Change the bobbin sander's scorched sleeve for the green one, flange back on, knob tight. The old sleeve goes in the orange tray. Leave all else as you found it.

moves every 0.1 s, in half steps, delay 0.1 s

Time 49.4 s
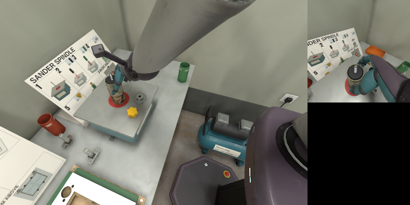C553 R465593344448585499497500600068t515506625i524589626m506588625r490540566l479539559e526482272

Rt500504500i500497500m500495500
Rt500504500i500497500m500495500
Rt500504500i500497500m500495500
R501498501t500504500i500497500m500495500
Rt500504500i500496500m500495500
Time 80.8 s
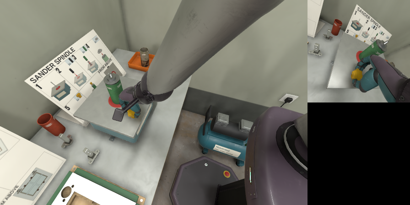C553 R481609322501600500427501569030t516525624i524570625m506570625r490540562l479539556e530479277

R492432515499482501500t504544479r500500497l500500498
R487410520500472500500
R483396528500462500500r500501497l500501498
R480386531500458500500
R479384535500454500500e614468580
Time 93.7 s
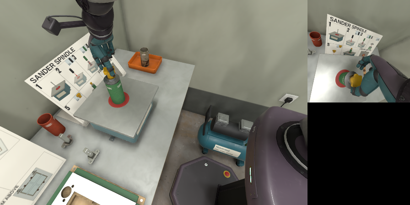C553 R459579347513598483443521579062t514503624i523580625m506580625r490540566l478539560e532479289

R477498514500498500500t506510500
R483498522t502512500
R491496527499498501500t499514500
R501498531t496514500
R511498532501498501500t494513500
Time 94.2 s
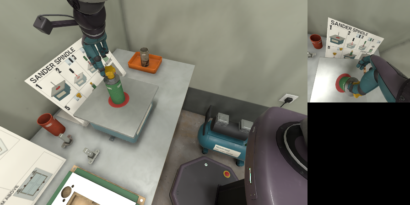C553 R455579349512598482442522579055t525510624i523580625m506580625r490540566l478539560e530481291

R521500530t492511500
R531500523501496499500t487506500
R536502514500496500500t487500500
R538504503t485494500
R535504491500496500500t486488501
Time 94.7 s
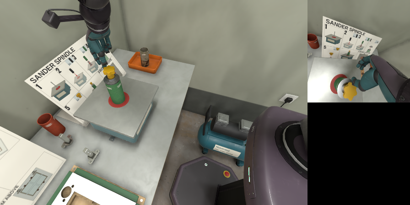C553 R458578354512598483441521578036t517529623i523580625m506580625r490540566l478539560e532480293

R529504480t489484501
R520502472500496500500t495482501
R510500468t500484501
R501500469t504487501
R492496471504498504500t507491501
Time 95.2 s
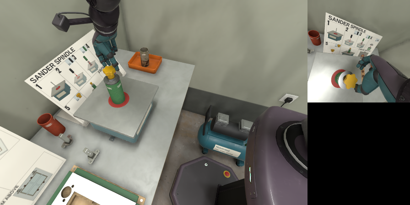C553 R462579351513598483440521577053t504512623i523580625m506580625r490540566l478539560e534478292

R485496472509498508500t509495501
R479492478516498512500t511499501
R477490484519498515500t511503501
R474490493521498516500t511507501
R473490497519498518500t511510500
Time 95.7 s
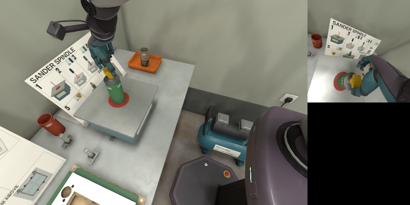C553 R459578347507599491438511577064t510501624i523580625m506580625r490540566l478539560e535477287

R470492489516500515500t511514500
R469492474t512518500
R489496468t513521500
R521498474t505514499
R552496488t496500500
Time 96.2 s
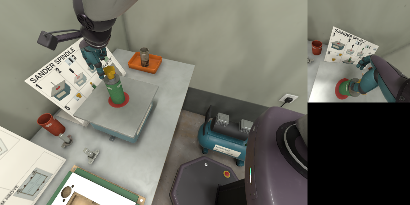C553 R455578343500600500437500577047t522518624i523580625m506580625r490540566l478539560e534476279

R559492500500500500500t493495501
R547494508
R529496507
hold
hold
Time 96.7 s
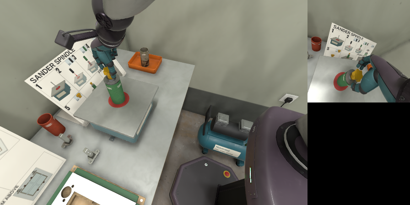C553 R463577343500600500437500578052t515513625i523580625m506580625r490540566l478539560e539473279

hold
hold
hold
R503498503
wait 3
R503500500500490500500t500505500i500495500m500495500
R503500500500478500500
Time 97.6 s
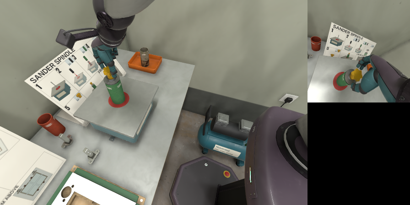C553 R464577344500600500437501578052t515513625i523580625m506580625r490540566l478539560e539473279

R504498501500470500500t500505500m500495500
R504496501500468500500t500505500i500496500m500495500
R504496501499474501500i500496500m500495500
R503496500499484501500t500504500i500496500m500495500
R503498500t500505500i500501500m500495500
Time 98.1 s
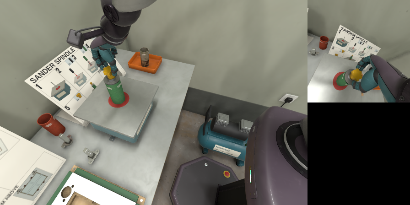C553 R464576344501600500423501564037t515521625i523573625m506572625r490540566l478539560e545471289

Rm500501500
Rt501516496i500492498m500493497r500500499l500500499
Rt503533488i499483496m500484493r500500497l501500497
Rt505544479i498476493m499476490
R500498500500502500500r500500497
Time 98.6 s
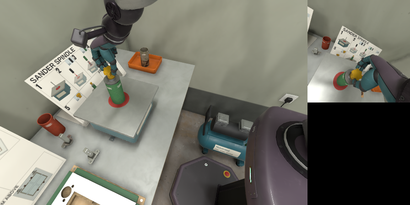C553 R464577344500600499422501563031t516525624i524572625m506570625r490540564l479539557e545471289

R500498500500514500500t504543479i497476493m499476490r500500497l501500498
R501498501500528500500l501500498
R503500500500548500500t505544479r500500497l500500498
R504500501500564500500r500500497l500500498
R504498501501574499500
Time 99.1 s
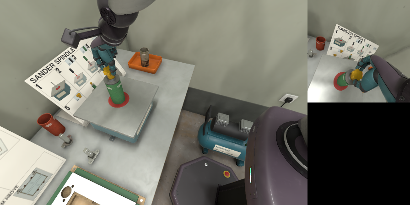C553 R463577343500600499437501578030t510525624i524570625m506571625r490540560l479539554e539473279

R506498503503578500500t511544479i497479493r500501497l500501498
R506498503503580500500
R507498504501582499500t516544479m499474489l500501498
R509496502501582499500
R509496502500582497500t520544479i497481494r500501499l500501499
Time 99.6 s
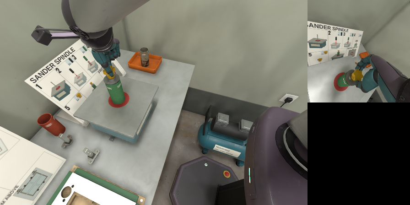C553 R463577343499600500487500599029t505525623i524568624m508571625r490541557l478541552e526483261

R510498501500570500500
R510498501499558499500t523544478m496473488r500502499
R510496501499538499500t525545477m496472487
R506496500
Rt524544478i495480493m497477489r499501500
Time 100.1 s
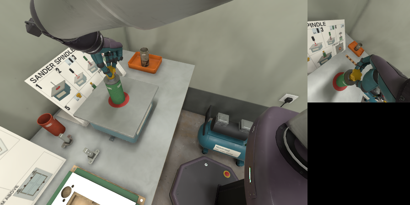C553 R465577343500600500522500598026t507527623i526568625m511568625r490543556l478541551e519491257

Rm494476488
hold
Rt522544477i495478492m500481491
Rt513524493i497489497m501490496
Rt500501500i501500500m501500500
R499496501499500501500t500498500i500502500m500502500
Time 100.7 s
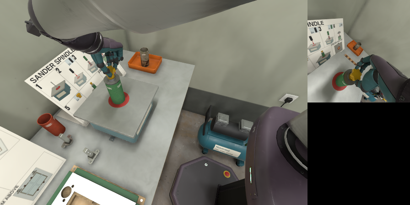C553 R464577343500600500522500597026t507526623i526569625m505566624r490543556l478541551e519491257

Rt501496500i500504500m500504500
R499494501t504489500i500511500m500510500r500499502l500499501
R501490501t508476500i499522500m501525500r500500504l500499504
R506480500500498500500t508479500i498516500r500499504l500499503
R511468497503496503500t505489500m501512500r501497504l501499505
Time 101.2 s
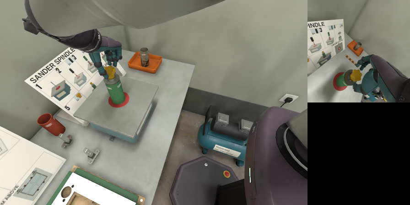C553 R464575343500600500522500598069t512505624i525589625m506589625r490542559l478540554e519490258

R522456488506492505500t502499501m501501500r500498504l501499504
R537448480509486511500t501502501r500499505l501499504
R554446471513480515500
R570448461519474520500m500499500r500500502l500500502
R580452454521470525500r500500501
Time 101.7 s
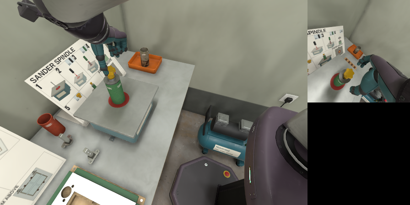C553 R471565340491599507512494599071t515504624i524590625m507590625r490540565l479539559e532481250

R584454450522468526500r500500501
R581458452521468525500
R575464457519472523500
R561472466515478519500
R544480475512484514500
